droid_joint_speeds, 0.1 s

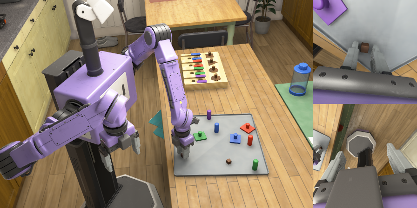R joints 160 70 55 112 0 -145 123, 376 -330 340, 0 0 -100, -41 -91 0, 94. L joints 140 -14 29 107 -6 -38 -65, 420 23 26, 0 0 -100, 87 -49 0, 30. Torso joints 709. Base. Camera 824 -863 1082, -39 68 -62, 89 45 -8

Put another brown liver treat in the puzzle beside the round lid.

[-0.01, 0.00, 0.00, 0.00, 0.00, 0.00, 0.00, 0.00, -0.02, 0.01, -0.01, -0.01, 0.00, -0.01, -0.01, 0.87, 0.000, 0.000, 0.000, 0.00]
